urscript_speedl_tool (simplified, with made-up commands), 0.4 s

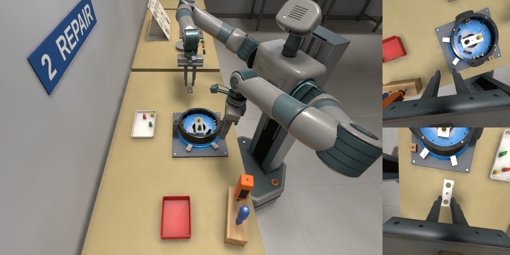R 13 702 972, 0 100 0, -100 0 -4, 28. L 150 651 572, -12 99 1, 16 1 99, 37. Base. Camera 839, 2 74 67, 100 -3 0

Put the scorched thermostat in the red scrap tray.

right: speedl(in_tool([-0.002, 0.000, 0.001, 0.00, 0.00, 0.00]), a=5)
right: rq_move(255)
left: speedl(in_tool([0.137, 0.156, 0.101, 0.01, -0.19, 0.00]), a=5)
left: rq_move(194)
set_base([0.000, 0.000, 0.000])
